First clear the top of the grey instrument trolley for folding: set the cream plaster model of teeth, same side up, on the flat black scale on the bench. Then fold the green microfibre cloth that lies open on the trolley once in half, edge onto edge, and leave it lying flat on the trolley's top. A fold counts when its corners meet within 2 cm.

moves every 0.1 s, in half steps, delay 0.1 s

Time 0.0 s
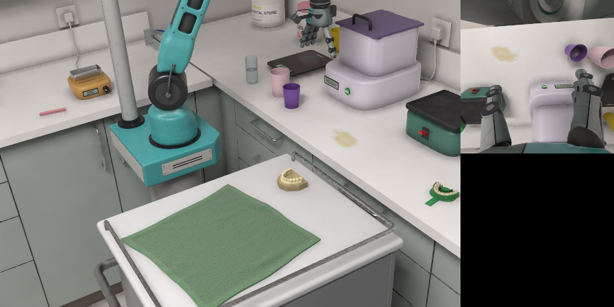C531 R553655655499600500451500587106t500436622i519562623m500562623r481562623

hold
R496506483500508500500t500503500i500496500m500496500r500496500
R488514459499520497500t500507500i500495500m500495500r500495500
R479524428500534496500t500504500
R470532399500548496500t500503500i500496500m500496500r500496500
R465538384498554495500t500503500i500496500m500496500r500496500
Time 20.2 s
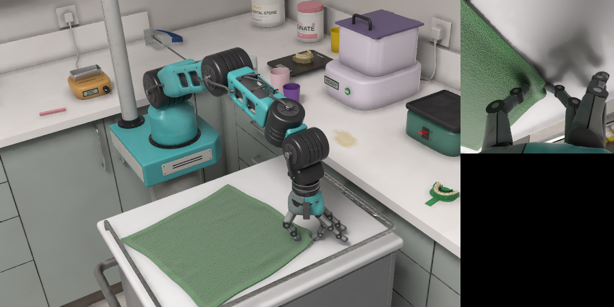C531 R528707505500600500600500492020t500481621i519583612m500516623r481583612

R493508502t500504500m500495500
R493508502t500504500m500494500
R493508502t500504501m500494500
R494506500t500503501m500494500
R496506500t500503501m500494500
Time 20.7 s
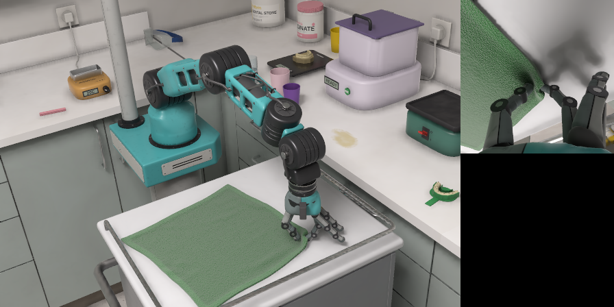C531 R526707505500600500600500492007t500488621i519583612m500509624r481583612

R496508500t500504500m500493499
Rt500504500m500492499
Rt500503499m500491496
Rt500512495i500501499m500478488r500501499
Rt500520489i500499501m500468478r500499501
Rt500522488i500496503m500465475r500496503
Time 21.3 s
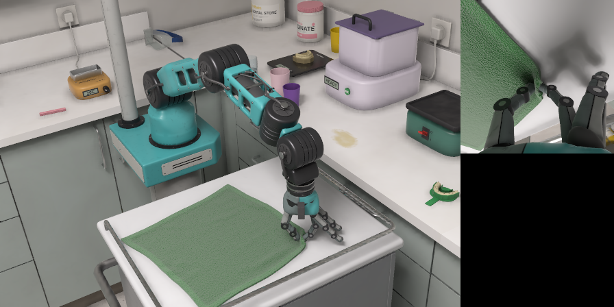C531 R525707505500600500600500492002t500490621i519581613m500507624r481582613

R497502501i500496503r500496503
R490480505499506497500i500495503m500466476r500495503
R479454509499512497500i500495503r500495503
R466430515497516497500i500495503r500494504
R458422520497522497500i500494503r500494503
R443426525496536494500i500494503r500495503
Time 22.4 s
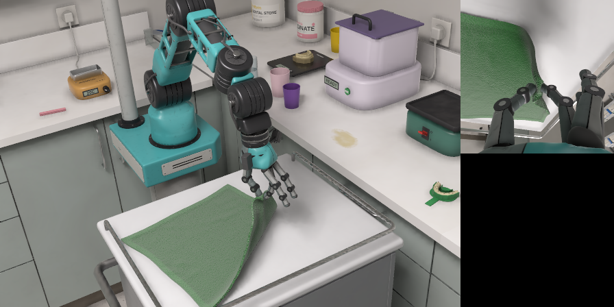C531 R501681517507599489579488441002t500490621i519566622m500506624r481567621

R466490560491566490500
R473496565492566488500
R479506571491558490500
R480512576493550491500t500520489
R482516568496536494500
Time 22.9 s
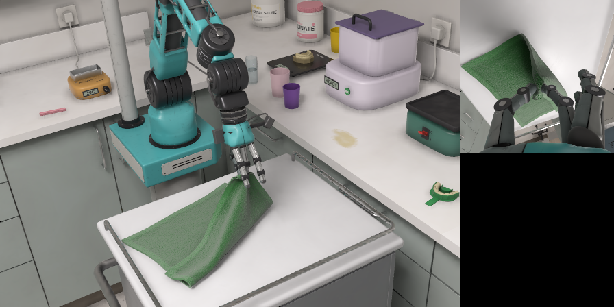C531 R493681535507597476534475409001t500491621i519566622m500507624r481566622

R487516555497524497500
R494512532499514497500
hold
hold
hold
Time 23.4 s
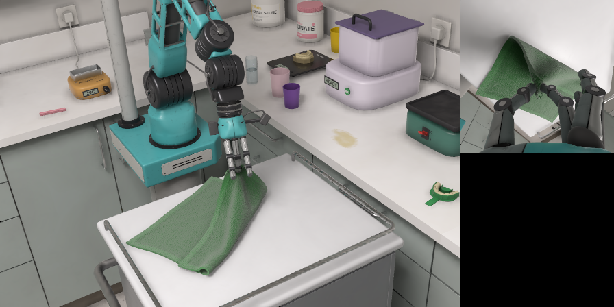C531 R491683544506596473517472405001t500491621i519566622m500506624r481566622

R500500500
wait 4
R501488513500490500500
R500478528500480500500
R499472536500476500500
R498474538500476500500
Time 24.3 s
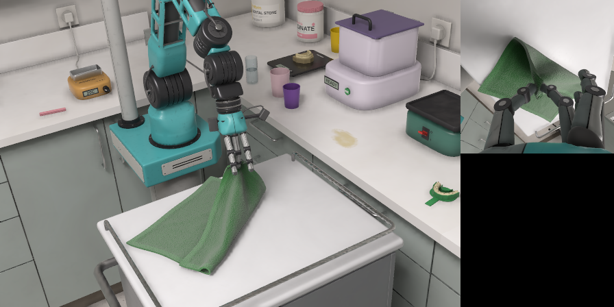C531 R491680548508596474527473408001t500491621i519566622m500507624r481566622

R492484542500480500500
R486496542500484500500
R484508537
R486514527
R490510515
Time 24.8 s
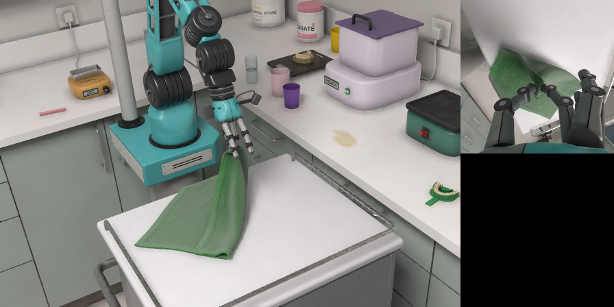C531 R488679558512596475539472412001t500491621i519566622m500507624r481566622

hold
R500500500
hold
hold
R485520505502500501500
R469540508506500502500
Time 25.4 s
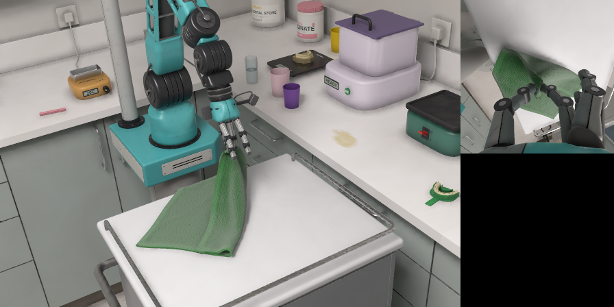C531 R486681560511596475539473412001t500491621i519566622m500507624r481566622

R458554510507500503500
R454562513507500505500
R459564512507500505500
R466562511507500503500
R474558507506500502500
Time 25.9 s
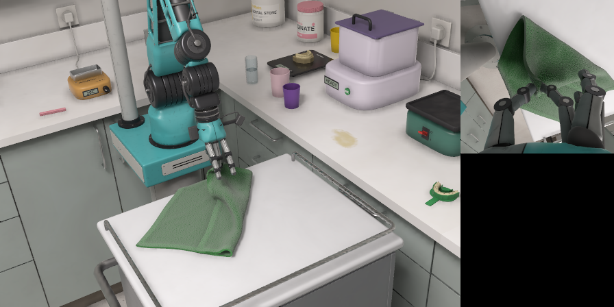C531 R475697563508598482540480410001t500491621i519566622m500507624r481566622

R481552505504500501500
R488544504504500501500
R495534502
R500518500
hold
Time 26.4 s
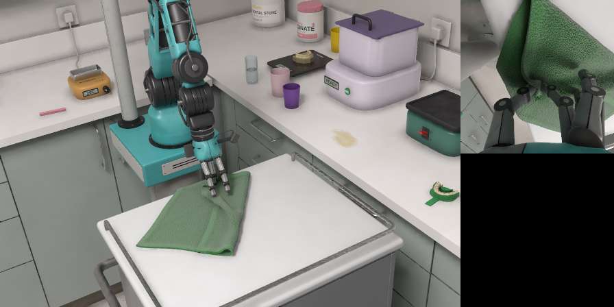C531 R472707564507599484540483410001t500491621i519566622m500507624r481566622

hold
hold
R516504491500506500500
R532506482498512499500
R549506474498520499500
R558506466498526499500
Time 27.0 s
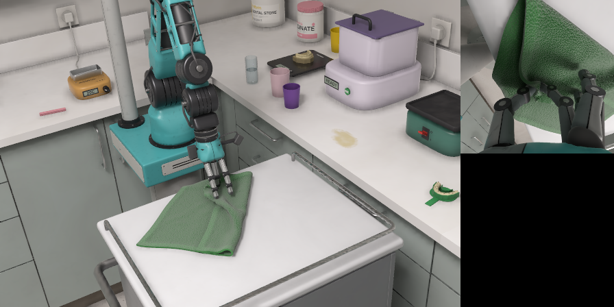C531 R477707561507598483534482408001t500491621i519566622m500506624r481566622

R562506462498530499500
R559506458498530499500
R556506455500532500500
R551506451500534500500
R550506448498534499500
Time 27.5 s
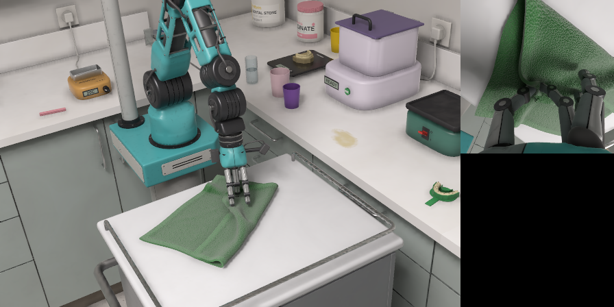C531 R491707550501598481508481402001t500491621i519566622m500506624r481566622

R550506448498534499500
R546506453498532499500
R538506461498528499500
R522506476500516500500
hold
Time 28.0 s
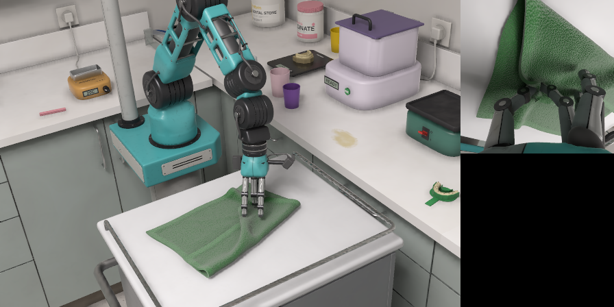C531 R502707539496598480481479404000t500491621i519566622m500506624r481566622

R503506497
hold
R502502501
R501484503
R500460504
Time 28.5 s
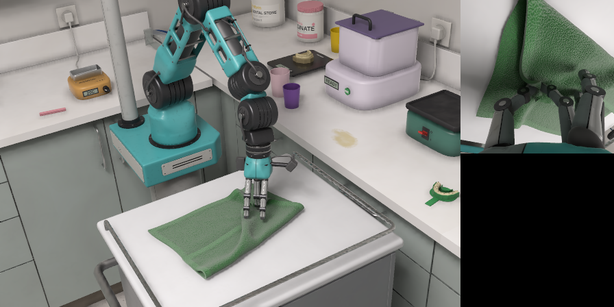C531 R503707538496598480480480404001t500491621i519566622m500506624r481566622

R499436508497498501500
R499424513496496500500
R498424521491490501500
R496436528489486502500
R496482537
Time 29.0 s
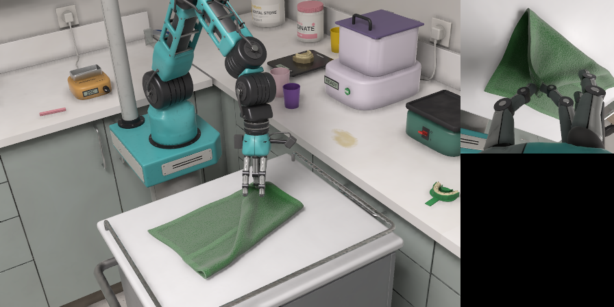C531 R502690542497597475486475404001t500491621i519566622m500506624r481566622

R494532543497498501500
R496552537
R496544526
R497524514
hold
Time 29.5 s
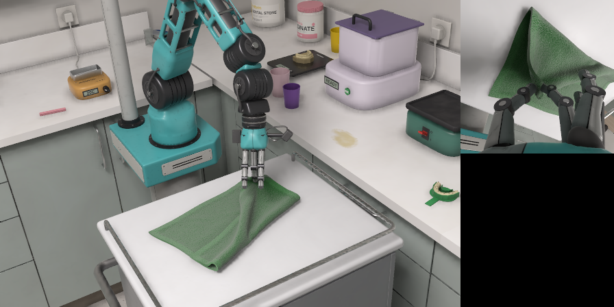C531 R501696550497596472488472405001t500491621i519566622m500506624r481566622

hold
R500500500
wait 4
R488488493500488500500
R473478487500476500500
R465482486500470500500
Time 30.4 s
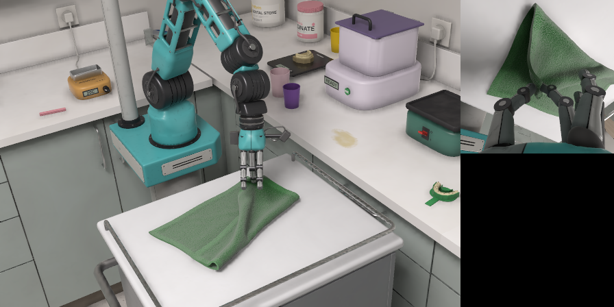C531 R498694549499596472496472404001t500491621i519566622m500506624r481566622

R465498491500468500500
R471520502500476500500
R479540511500484500500
R486546514500488500500
R489540511500490500500
